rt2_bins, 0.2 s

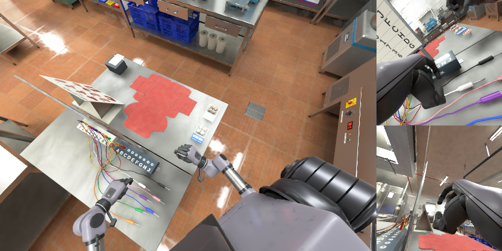R 333 -34 175, 73 63 -28, 44 -10 89, 8, tips 15 30 108, 22 63 109, 5 43 74, -11 40 66, -27 38 60. L 344 274 87, 8 -17 -98, -56 81 -19, 9, tips 15 -30 108, 22 -63 110, 5 -44 74, -11 -40 66, -27 -38 59. Base. Head -34 69. Camera 206 -32 861, 30 -20 -93, -57 -82 0

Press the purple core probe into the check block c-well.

0 128 128 128 128 128 128 233 128 128 128 128 128 128 128 128 128 128 128 128 128 128 128 109 132 118 123 165 138 232 128 128 128 128 128 128 128 128 128 128 128 128 128 128 128 128 128 128 128 128
